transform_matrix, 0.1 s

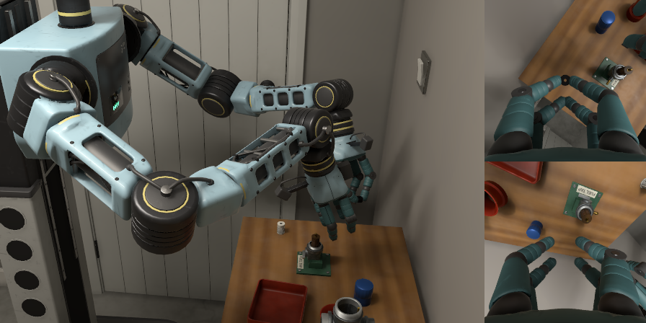R 565 -144 127, 32 7 -95, -25 97 -1, 29, tips 19 -23 131, 19 22 131, -19 23 131, -19 -22 131. L 612 -14 109, 24 -39 -89, -85 -53 0, 8, tips 19 12 129, 19 -12 130, -19 -5 130, -19 5 130. Base. Camera 441 -991 720, -6 88 -48, 100 7 0
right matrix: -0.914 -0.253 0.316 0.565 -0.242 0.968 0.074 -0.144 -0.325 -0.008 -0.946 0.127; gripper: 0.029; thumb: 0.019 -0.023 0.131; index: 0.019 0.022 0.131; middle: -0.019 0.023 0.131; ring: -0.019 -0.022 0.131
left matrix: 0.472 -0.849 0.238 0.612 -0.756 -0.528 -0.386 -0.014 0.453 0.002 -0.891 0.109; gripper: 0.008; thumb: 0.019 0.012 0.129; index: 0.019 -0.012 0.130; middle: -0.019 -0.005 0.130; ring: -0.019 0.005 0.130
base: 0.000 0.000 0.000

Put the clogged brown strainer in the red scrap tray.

right matrix: -0.865 -0.252 0.434 0.545 -0.224 0.968 0.115 -0.116 -0.449 0.002 -0.894 0.124; index: 0.019 0.023 0.131; middle: -0.019 0.022 0.132; ring: -0.019 -0.022 0.132
left matrix: 0.471 -0.847 0.246 0.646 -0.756 -0.532 -0.382 0.015 0.454 -0.006 -0.891 0.105; gripper: 0.000; thumb: 0.019 -0.014 0.114; index: 0.019 0.027 0.100; middle: -0.019 0.032 0.098; ring: -0.019 -0.032 0.098
